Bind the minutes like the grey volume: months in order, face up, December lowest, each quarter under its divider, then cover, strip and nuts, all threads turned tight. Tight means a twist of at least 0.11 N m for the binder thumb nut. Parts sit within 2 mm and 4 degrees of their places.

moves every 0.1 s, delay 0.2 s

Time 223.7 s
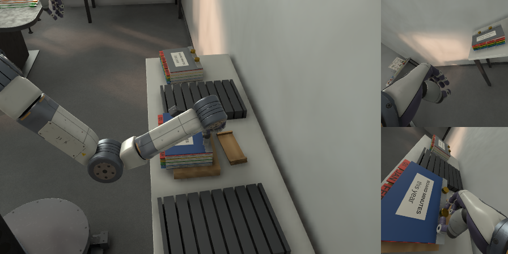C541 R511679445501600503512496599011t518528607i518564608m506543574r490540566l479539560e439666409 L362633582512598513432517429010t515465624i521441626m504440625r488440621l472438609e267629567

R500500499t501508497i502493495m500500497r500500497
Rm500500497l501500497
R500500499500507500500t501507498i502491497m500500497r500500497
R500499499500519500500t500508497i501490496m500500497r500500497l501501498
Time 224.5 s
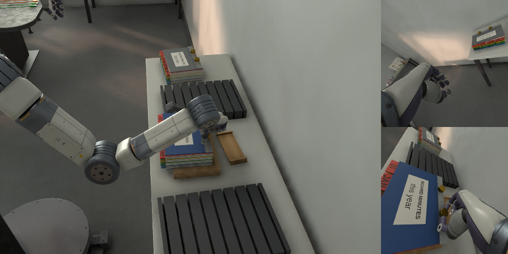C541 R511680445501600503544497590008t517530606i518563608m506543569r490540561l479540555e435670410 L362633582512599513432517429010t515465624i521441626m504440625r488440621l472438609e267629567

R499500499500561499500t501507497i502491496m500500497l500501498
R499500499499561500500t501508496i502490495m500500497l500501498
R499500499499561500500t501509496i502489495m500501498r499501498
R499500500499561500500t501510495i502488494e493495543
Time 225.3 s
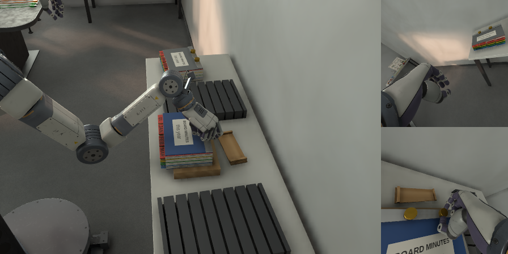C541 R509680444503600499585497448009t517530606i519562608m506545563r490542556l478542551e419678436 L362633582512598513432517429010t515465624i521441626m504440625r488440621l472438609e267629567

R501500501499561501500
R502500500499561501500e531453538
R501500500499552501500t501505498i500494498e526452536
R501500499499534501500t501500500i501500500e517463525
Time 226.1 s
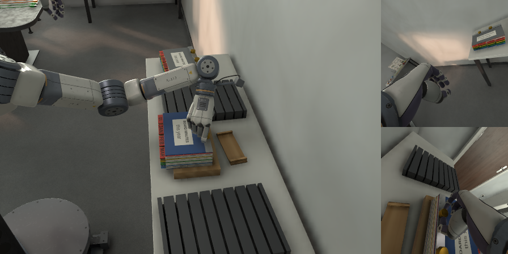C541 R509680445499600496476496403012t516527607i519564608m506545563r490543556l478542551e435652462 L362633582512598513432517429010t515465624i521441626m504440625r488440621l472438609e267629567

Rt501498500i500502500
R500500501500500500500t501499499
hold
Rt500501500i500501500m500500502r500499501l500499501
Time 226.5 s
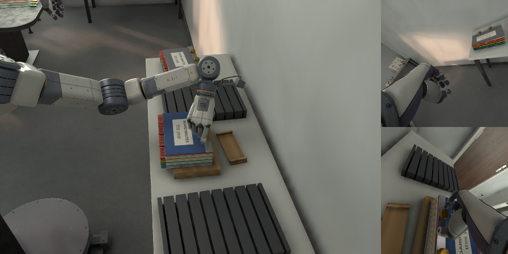C541 R509680444499600497476496403018t516524607i518567608m506545563r490543556l478542551e435651462 L363633582512599513432517429010t515465624i521441626m504440625r488440621l472438609e267629567

R500500500500498500500t500502500i499501500m500499506r500499502l500500503
R501500500500488500500r500498506l500499504
R501500500500474500500m500500506r500499504l501498506
R501500499500460500500m500500505l501497504
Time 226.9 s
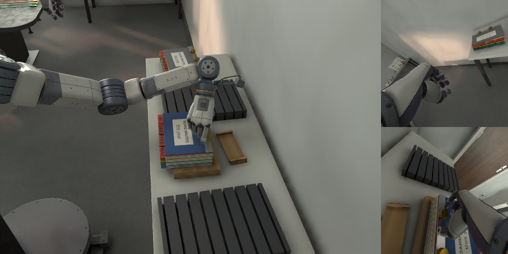C541 R509680445499600497478496403017t517524607i518568608m506544566r490542557l478542553e434651463 L362633582512599513432517429010t515465624i521441626m504440625r488440621l472438609e267629567

R502500499500449500500m500500505r500500502l501499503e470540481
R502500500500443500500l500500502e472542470
R501500500500441500500r500500502
R501500499500441500500r500500502e483532458
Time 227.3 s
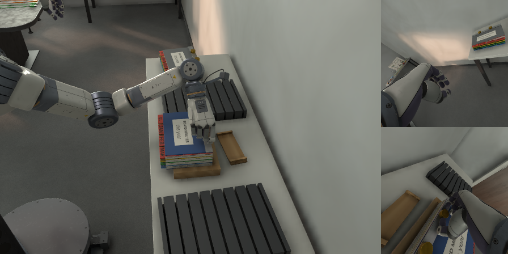C541 R509680444501600497535497406016t517525606i517569608m506544573r490541562l479539558e425662460 L362633582512599513432517429010t515465624i521441626m504440625r488440621l472438609e267629567

R501500499500442500500r500500502l501500501e492528449
R502500499500442500500r500500502
R502500500501441500500
R502500500501442500500r500499501
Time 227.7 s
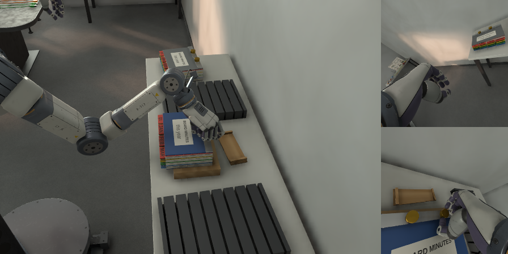C541 R510680445503600498592497462016t517525606i517569608m506544574r490541564l479539559e418676444 L362633582512599513432517429010t515465624i521441626m504440625r488440621l472438609e267629567

R502500500501442500500r500499501
R502500500501441501500
R501500499501442501500t500505500i500495500
R501500499502451501500
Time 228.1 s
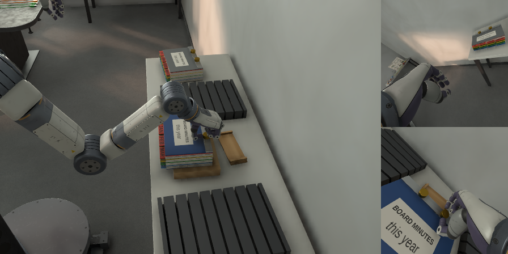C541 R511680445503600500592497540016t517525606i517569608m506544574r490540565l479539559e421679426 L362633582512598513432517429010t515465624i521441626m504440625r488440621l472438609e267629567

R501500499502463501500i500495500
R501499500501479501500t500498500i501495500
Rt500500499i501498499
Rt500505498i501494497m500500498r500500498l500500498
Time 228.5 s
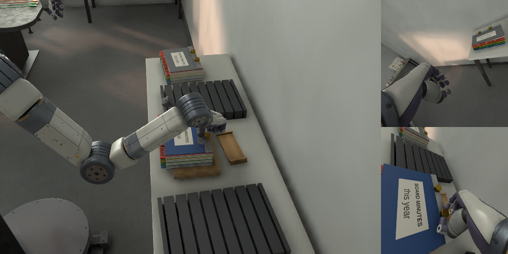C541 R511679445502600502551497586011t517528607i517564608m506544574r490540566l479539559e430674413 L362633582512598513432517429010t515465624i521441626m504440625r488440621l472438609e267629567

R500500499501500500500t501511496i502491495m500500497r500500497
R500500499t501512495i502490494m500500497l501500497
Rt501512495i502488494m500500497r500500497
Rm500500497r500500497l501500498
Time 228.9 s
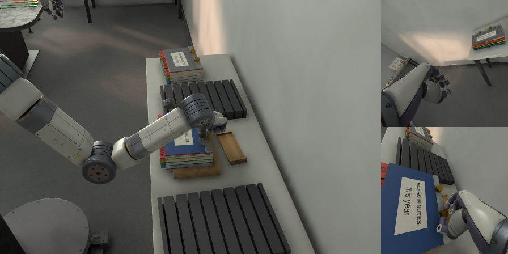C541 R511679445502600503548496588010t518529606i518563608m507544571r490540563l479539558e432673412 L362633582512599513432517429010t515465624i521441626m504440625r488440621l472438609e267629567

R500500500500507500500m500500497l500500498
R501500499500519500500m500500497r500500497l500500498
R500501498500535500500e480513517
R500501498500549501500m500500497r500501497l500501498
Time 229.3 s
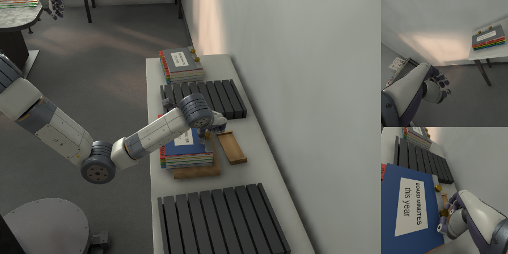C541 R511679445502600503558496582009t518529607i518563608m507544567r490540560l479540555e430674413 L362633582512598513432517429010t515465624i521441626m504440625r488440621l472438609e267629567

R499501499500557500500
R500501499499560500500m500500497l500501498
R500500499499561500500
R500501499499561500500m500501498r499501499l500501498
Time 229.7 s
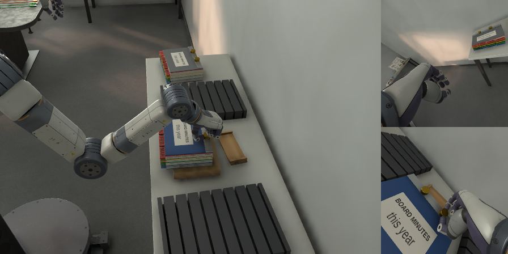C541 R510680444503600501595497532009t517530606i518563608m507544565r491541558l479540553e422678422 L362633582512598513432517429010t515465624i521441626m504440625r488440621l472438609e267629567

R499501499499561500500e500490536
R500501499499561500500e510484532
R500501499499561500500r500502499
R500501499499562500500
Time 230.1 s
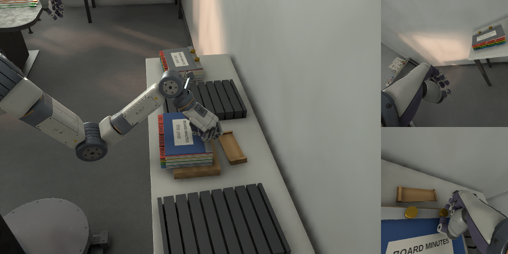C541 R509680444502600499582498443009t517529607i518562608m507545563r490541557l478542551e420676441 L362633582512598513432517429010t515465624i521441626m504440625r488440621l472438609e267629567

R501500499499552500500t501506498i501494498r500501500
R501500499499534500500t501500500i500499500r500499500
R501500498499517500500t501498500i500502500
R501501497499507501500t500496499i499504499r500499500
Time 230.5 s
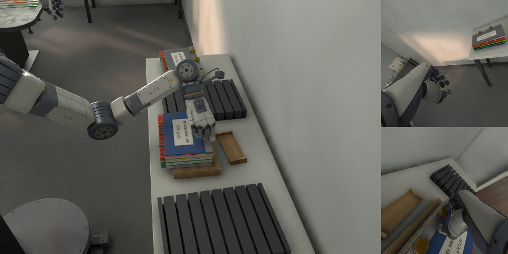C541 R509679445501600497530497405010t517529607i518562608m507545562r490543556l478542551e426667452 L362633582512599513432517429010t515465624i521441626m504440625r488440621l472438609e267629567

Rt500496499i500504499
hold
Rt500498500i500502500
R500500500500498500500t500499500
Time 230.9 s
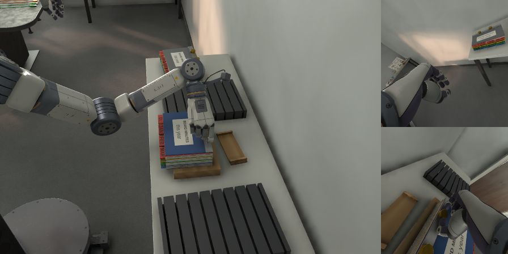C541 R509680444501600496521496402017t517524607i518566607m507545562r490542556l478542551e428664454 L362633582512599513432517429010t515465624i521441626m504440625r488440621l472438609e267629567

R500500500500488500500
R501501500501474500500
R501501500501459501500
R501500500500449500500t500502500i500501500m500499504r500499503l500500502
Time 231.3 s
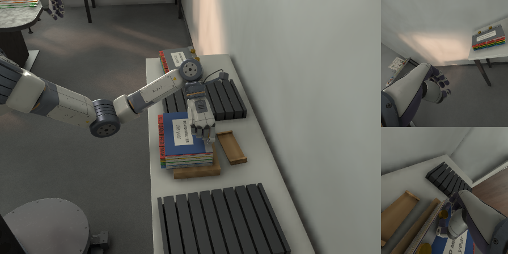C541 R509680444501600496531496405018t517523607i517567607m507545562r490542556l478542551e427665453 L363633582512599513432517429010t515465624i521441626m504440625r488440621l472438609e267629567

R502500500500443499500m500498507r500499504l500499503
R502500500500442499500m500499509r500499507l501498506e493523448
R502500500500442500500l500499504
R501500500500441500500m500500505r500500504l500500502
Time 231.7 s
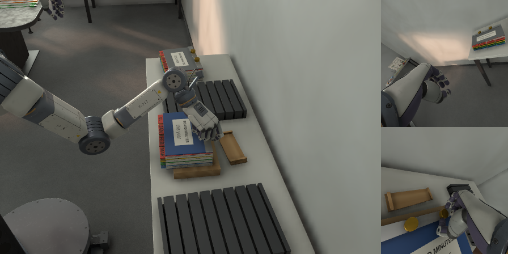C541 R510680444503600498590496456016t517525607i517568607m507543569r490541560l478540554e419677438 L362633582512599512432517429010t515465624i521441626m504440625r488440621l472438609e267629567

R501500500501441500500r500500502l500500502
R501500500501441500500m500500502r500500502
R501500501501442501500r500500502
R502500501501444501500t500505499i500495500l501499502
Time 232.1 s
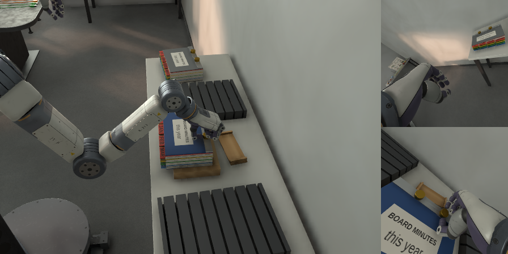C541 R510680444504600500596497526016t517525607i517568607m507543574r490540564l478540557e420679423 L362633582512599513432517429010t515465624i521441626m504440625r488440621l472438609e267629567

R501500500501452501500
R501499499502464501500t500505500
R500499500501479501500t500498500i501495500
Rt500501499i501496498m500500499r500500499
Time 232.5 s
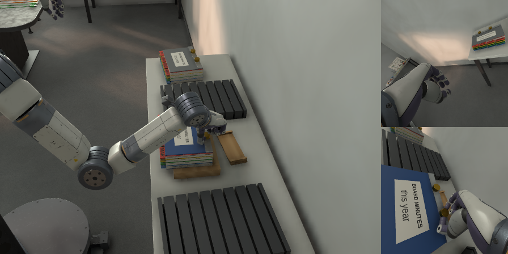C541 R511680445502600502555497583011t517528606i518565608m507543574r490540566l479539559e430674408 L363633582512598513432517429010t515465624i521441626m504440625r488440621l472438609e267629567

R500500500t500506497i501492496m500500497r500500497l500500498
Rt501511496i502490494
Rm500500497r500500497l501500497
R499500499501507500500t501511496i502488495m500500497r500500497l501501497
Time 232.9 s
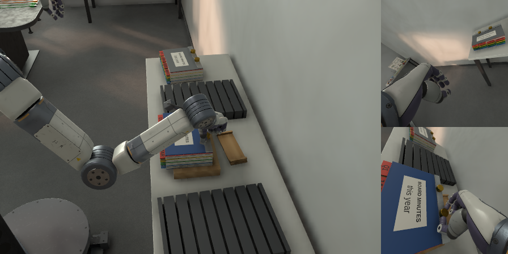C541 R511680445501600503544497590009t517529606i518563607m507543572r490540564l479539558e433671406 L363633582512599513432517429010t515465624i521441626m504440625r488440621l472438609e267629567

R499500499500520500500m500500497r500500497
R499500499500536500500m500500497r500500497l500500498e478516516
R499500499500551500500m500500497r500500497l500500498
R499501499500559500500
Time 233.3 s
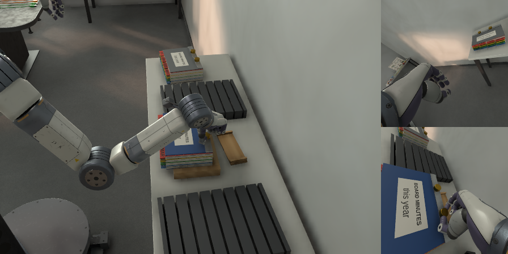C541 R511680445502600502559497580008t517530606i518563608m507543569r490540561l479540555e431673407 L363633582512599513432517429010t515465624i521441626m504440625r488440621l472438609e267629567

R499501499499562499500m500500497r500501497l500501498e476512541
R499501499499563499500
R499501500500563500500
R499501500500564500500m500501498r499501499l500501499
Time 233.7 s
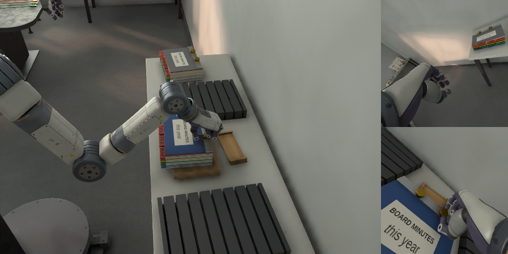C541 R510680444503600501599497513008t517530606i518563608m507543565r491541558l479540553e422679420 L362633582512598513432517429010t515465624i521441626m504440625r488440621l472438609e267629567

R499501501499564500500
R500501501498564500500e515476544
R500501501498564500500t502511495m500501499r500501499l500501499
R501500501498553500500t501506498i501494498
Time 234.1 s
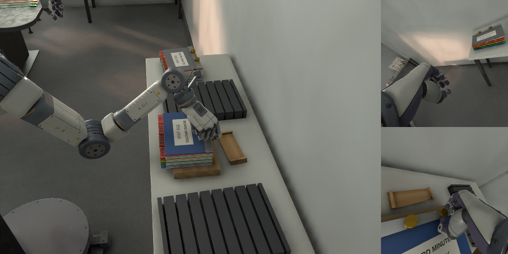C541 R509680444502600499566498425009t516530606i518562608m507544563r490542557l478541551e422673444 L362633582512598513432517429010t515465624i521441626m504440625r488440621l472438609e267629567

R501500500499535500500t501500500i500499500m500500501r500499500l500499500
R501500499499518500500t501498500i500502500m500499501r500499501l500499501
Rt501496499i500504499
Rt500495500i499504499
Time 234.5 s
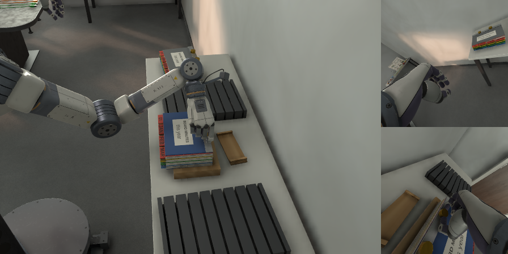C541 R509680445501600497521497402010t516529607i518563608m507545563r490541556l478541551e428665452 L362633582512599513432517429010t515465624i521441626m504440625r488440621l472438609e267629567

hold
Rt500498500
R501500500500498500500t501500500i500501500m500500502r500500502l501500501
R501500500500488500500i500501500m500500506r500499504l501498503
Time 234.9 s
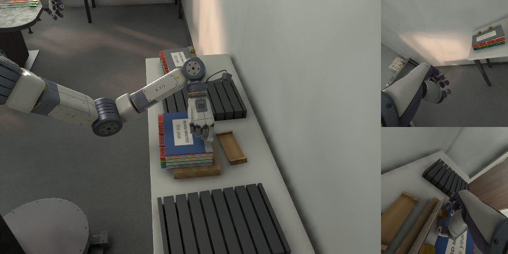C541 R509680444501600496518496402017t516524607i517567607m507544563r490541557l478541552e429664453 L363633582512599513432517429010t515465624i521441626m504440625r488440621l472438609e267629567

R501501499500474500500t501501500l501498506
R501501499501458500500m500500506r500499506
R501500499501447500500m500500505e480529466
R501499499500441500500r500501503l500500502
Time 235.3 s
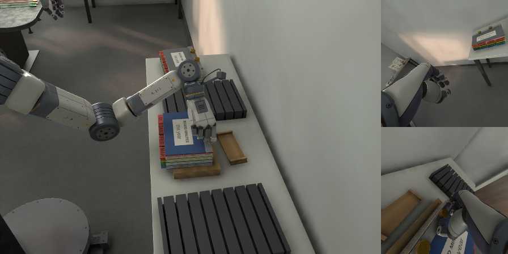C541 R510680444501600497541496409017t517525607i517568608m507544569r490540561l479539556e427667451 L363633582512599513432517429010t515465624i521441626m504440625r488440621l472438609e267629567

R502500499500440500500r500500502
R502500500500440500500m500500501l500500501
R502500500501440499500r500500501
R501499500501439499500
